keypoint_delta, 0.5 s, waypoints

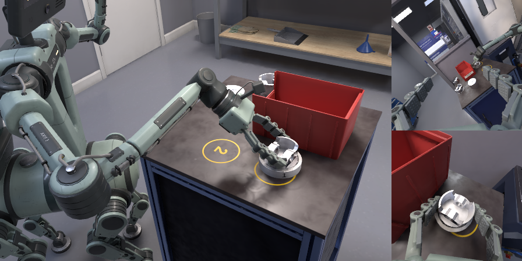R 164 515 611, 73 64 -24, -31 0 -95, 79. L -182 217 1106, 69 7 -72, -69 39 -61, 116. Camera 561, -4 59 81, 100 7 0

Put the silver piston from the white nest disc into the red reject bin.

R500492500497499490502499509 L500500500500500500500500500
